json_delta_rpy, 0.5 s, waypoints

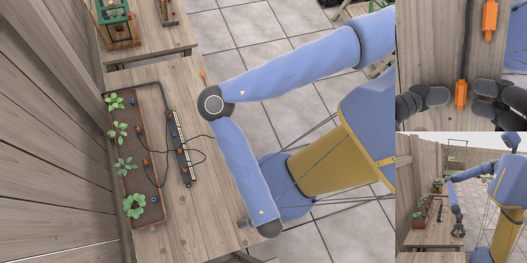R 517 81 13, -1 0 -100, -99 13 1, 28, tips 0 -26 159, 15 24 160, -15 24 160. Base. Camera 813 -18 1170, -19 -33 -93, -92 39 5

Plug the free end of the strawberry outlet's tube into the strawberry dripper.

{"arm": {"position": {"x": -0.3, "y": -0.3, "z": -13.0}, "rotation": {"roll": 0.3, "pitch": -0.4, "yaw": -0.1}, "grip": 0.17, "thumb": {"thumb_x": 0.0, "thumb_y": 2.0, "thumb_z": -0.2}, "index": {"index_x": 0.0, "index_y": -2.7, "index_z": -0.2}, "middle": {"middle_x": 0.0, "middle_y": -2.6, "middle_z": -0.1}}, "base": {"forward": -0.1, "left": -0.1, "turn_left": 0.0}}
